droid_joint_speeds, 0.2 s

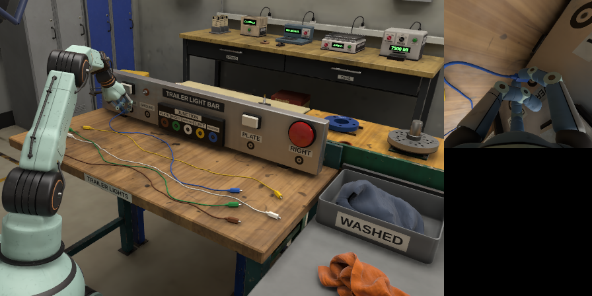R joints -37 30 66 -29 54 49, 593 343 913, 45 0 -89, 89 -2 45, 18, tips 0 28 100, 12 3 142, -12 3 142. Torso joints 93. Base. Camera -487 -884 1485, 76 50 -42, 57 -82 4

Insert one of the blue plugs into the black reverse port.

[0.01, 0.04, -0.06, 0.01, 0.03, 0.00, 0.97, 0.000, 0.000, 0.000, 0.000, 0.000, 0.000, 0.000, 0.000, 0.000, 0.000, 0.000, 0.000, 0.00]
